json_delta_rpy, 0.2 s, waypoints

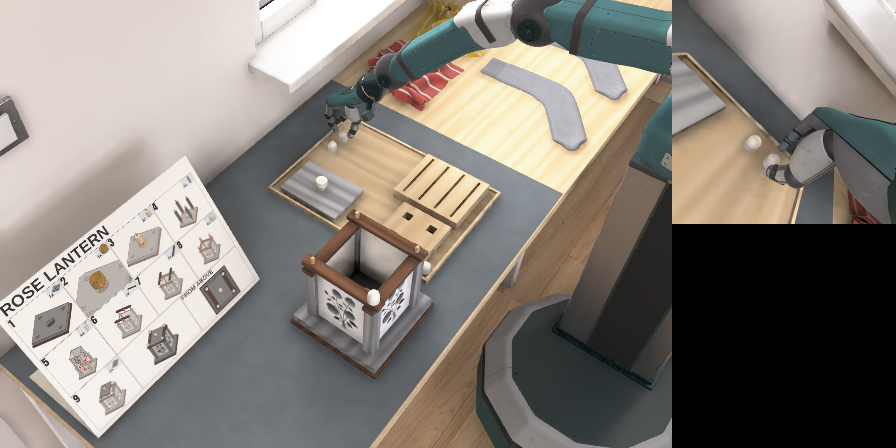R 153 -719 37, 0 0 -100, 10 -99 0, 14, tips 15 26 124, 15 68 126, 6 44 74. Base. Camera 1123 52 1197, -49 -40 -77, -63 78 -1

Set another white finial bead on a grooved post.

{"arm": {"position": {"x": -0.7, "y": 0.6, "z": -11.2}, "rotation": {"roll": -0.1, "pitch": 0.1, "yaw": 0.2}, "grip": 0.06, "thumb": {"thumb_x": 0.0, "thumb_y": 6.0, "thumb_z": 0.0}, "index": {"index_x": 0.0, "index_y": -5.0, "index_z": 0.0}, "middle": {"middle_x": 0.0, "middle_y": 0.0, "middle_z": 0.1}}}
